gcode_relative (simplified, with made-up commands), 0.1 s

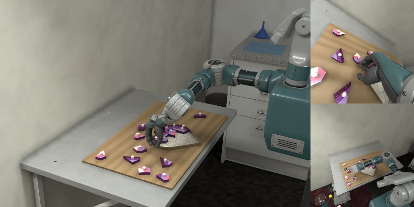R 506 75 66, -1 0 -100, 93 -36 -1, 14, tips 15 34 124, 23 64 125, 7 62 125, -10 40 65, -21 39 59. Base. Camera -103 1299 849, 41 -82 -41, -89 -45 2

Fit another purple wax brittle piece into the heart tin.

G91 G1 X-4.7 Y25.9 Z-0.2 A0.1 B-0.3 C4.5 S7.1
M100 (thumb) 0.0 -1.6 0.1
